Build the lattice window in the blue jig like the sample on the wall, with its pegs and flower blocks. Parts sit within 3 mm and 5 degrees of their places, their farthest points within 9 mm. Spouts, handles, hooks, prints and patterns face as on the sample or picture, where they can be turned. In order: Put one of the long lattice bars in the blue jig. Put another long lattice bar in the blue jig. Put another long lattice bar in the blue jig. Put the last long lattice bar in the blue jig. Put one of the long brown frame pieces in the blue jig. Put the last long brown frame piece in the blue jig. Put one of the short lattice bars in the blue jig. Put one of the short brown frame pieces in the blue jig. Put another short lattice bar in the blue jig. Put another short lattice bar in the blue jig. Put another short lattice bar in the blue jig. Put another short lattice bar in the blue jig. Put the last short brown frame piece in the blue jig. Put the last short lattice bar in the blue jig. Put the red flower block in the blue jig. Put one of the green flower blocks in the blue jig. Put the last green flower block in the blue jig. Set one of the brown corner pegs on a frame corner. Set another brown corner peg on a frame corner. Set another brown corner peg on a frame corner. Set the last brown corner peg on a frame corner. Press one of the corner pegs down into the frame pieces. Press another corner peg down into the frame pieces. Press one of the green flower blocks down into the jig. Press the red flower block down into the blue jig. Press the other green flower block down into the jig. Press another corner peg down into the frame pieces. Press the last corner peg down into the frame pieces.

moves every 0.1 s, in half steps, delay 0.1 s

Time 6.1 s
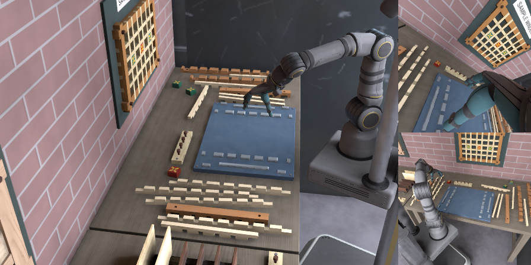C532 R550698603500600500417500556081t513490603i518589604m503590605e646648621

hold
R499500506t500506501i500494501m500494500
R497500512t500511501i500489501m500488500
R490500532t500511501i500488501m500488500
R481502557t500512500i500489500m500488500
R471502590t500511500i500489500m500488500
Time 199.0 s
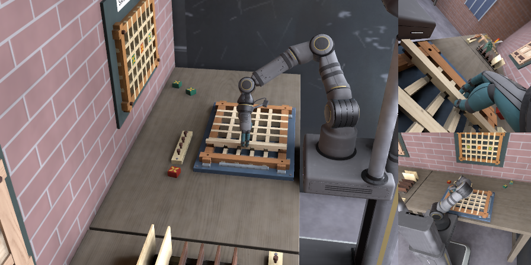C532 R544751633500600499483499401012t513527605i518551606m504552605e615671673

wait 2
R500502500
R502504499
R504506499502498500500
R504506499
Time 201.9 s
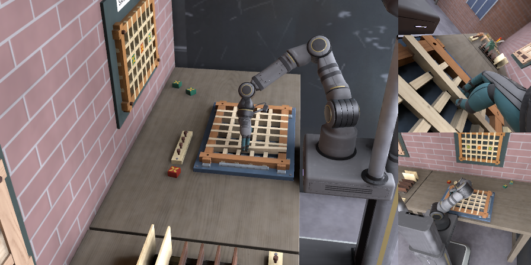C532 R544756633499600500484500401008t512530604i516550605m504551605e613673674

R500524500
R500524500
R500520500
hold
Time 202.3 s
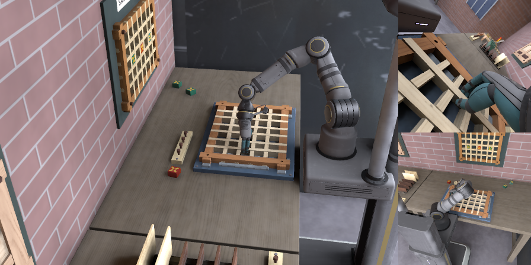C532 R544758633499600500484500401008t512529604i516550605m504550605e612674674

hold
hold
R496512501
hold
hold
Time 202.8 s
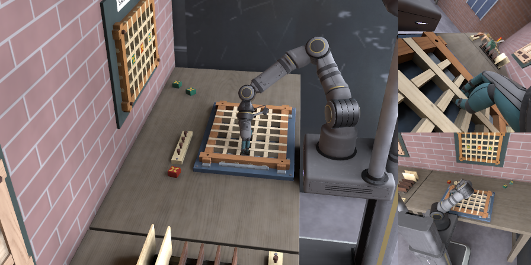C532 R544759633499600500484500401008t512529604i516550605m504550605e612675674

hold
R498508501t503525489i500482493m500492497
Rt501509497i500494498m500497499
R498506501t500499500i501500500m500501500
Rt500499500i501501500m500501500
R498502500t500498500i500502500m500502500
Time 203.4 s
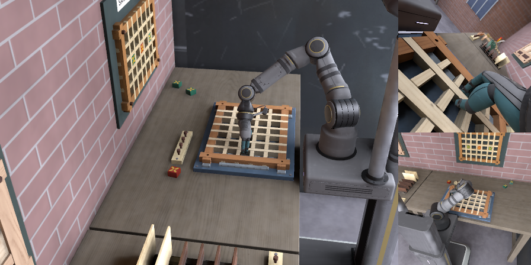C532 R544759633499600501484500401011t513527604i516551606m504552605e612675674

Rt500498500i500502500m500502500
Rt500495500i500504500m500505500
R500498500i501504500m500504500
R500490500t500497500i501502500m500502500
